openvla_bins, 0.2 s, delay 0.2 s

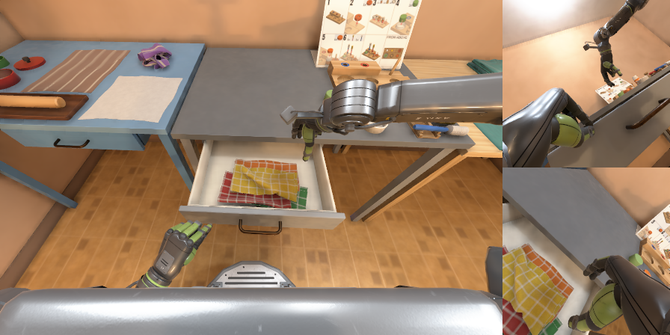R 144 -64 527, 0 63 78, -11 -78 62, 74, tips 15 2 125, 24 91 126, 6 92 125, -10 40 66, -22 39 59. L -118 163 493, 49 -34 81, -25 83 50, 0, tips 15 -40 124, 17 -51 125, 6 -44 70, -10 -41 62, -21 -39 56. Base. Head 0 54. Camera 1308, 0 -58 -81

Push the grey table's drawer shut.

128 128 128 128 128 128 197 128 128 128 128 128 128 128 128 128 128 128 128 128 128 128 133 133 144 129 126 125 0 128 128 128 128 128 128 128 128 128 128 128 128 128 128 128 128 128 128 128 128
